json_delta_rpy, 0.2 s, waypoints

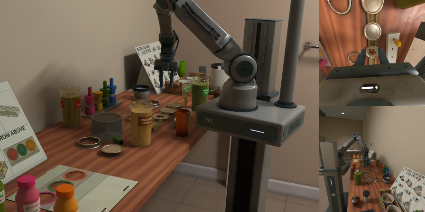R -35 -404 152, 0 -1 -100, -34 94 -1, 36. Base. Camera 1465 585 569, -79 -54 -28, -57 82 3

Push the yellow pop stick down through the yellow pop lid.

{"arm": {"position": {"x": -13.4, "y": 50.4, "z": -6.1}, "rotation": {"roll": 0.3, "pitch": 0.1, "yaw": 0.2}}}
